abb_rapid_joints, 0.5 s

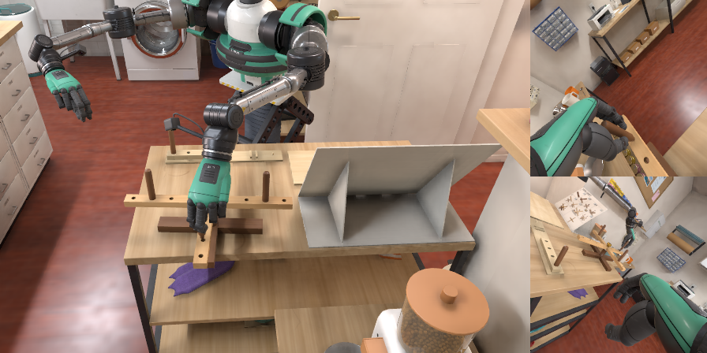R joints 91 38 -78 57 134 -69 -71, 632 -140 154, 6 33 -94, 17 93 34, 44, tips 15 17 125, 24 77 125, 6 77 125, -10 40 66, -21 39 59. L joints 105 39 -99 40 80 -59 34, 725 427 151, 1 -5 -100, -89 -46 2, 9, tips 16 -35 124, 24 -59 126, 6 -58 125, -10 -41 60, -21 -40 55. Torso joints 231. Base. Camera 1159 911 757, -64 -48 -61, -62 79 3
T_ROB_R: MoveAbsJ [91.5,38.0,-78.3,56.7,133.9,-68.9,-70.6], vmax, fine, tool0;
T_ROB_R: g_MoveTo 44.3;
T_ROB_R: Set_thumb [15.0,17.3,124.7];
T_ROB_R: Set_index [24.0,76.5,125.0];
T_ROB_R: Set_middle [5.9,76.6,125.3];
T_ROB_R: Set_ring [-9.5,39.6,66.3];
T_ROB_R: Set_little [-21.1,38.9,59.5];
T_ROB_L: MoveAbsJ [105.2,38.5,-98.9,40.1,80.1,-59.0,34.3], vmax, fine, tool0;
T_ROB_L: g_MoveTo 8.8;
T_ROB_L: Set_thumb [15.6,-34.6,124.2];
T_ROB_L: Set_index [23.9,-59.2,125.5];
T_ROB_L: Set_middle [6.3,-57.7,125.0];
T_ROB_L: Set_ring [-9.6,-41.3,60.3];
T_ROB_L: Set_little [-21.3,-40.4,54.6];
Set_torso [231.2];
Set_base [0.0,0.0,0.0];

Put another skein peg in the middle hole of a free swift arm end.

T_ROB_R: g_MoveTo 44.0;
T_ROB_R: Set_thumb [15.2,17.2,124.7];
T_ROB_R: Set_index [24.2,76.6,125.0];
T_ROB_R: Set_middle [5.8,77.1,125.3];
T_ROB_R: Set_ring [-9.5,39.6,66.0];
T_ROB_R: Set_little [-21.4,39.3,59.2];
T_ROB_L: MoveAbsJ [104.8,38.1,-98.6,38.7,80.4,-58.6,33.4], vmax, fine, tool0;
T_ROB_L: g_MoveTo 0.0;
T_ROB_L: Set_thumb [16.4,-39.3,122.7];
T_ROB_L: Set_index [22.9,-56.3,124.6];
T_ROB_L: Set_middle [6.3,-56.2,124.5];
T_ROB_L: Set_ring [-9.6,-41.3,60.6];
T_ROB_L: Set_little [-21.0,-40.4,55.1];
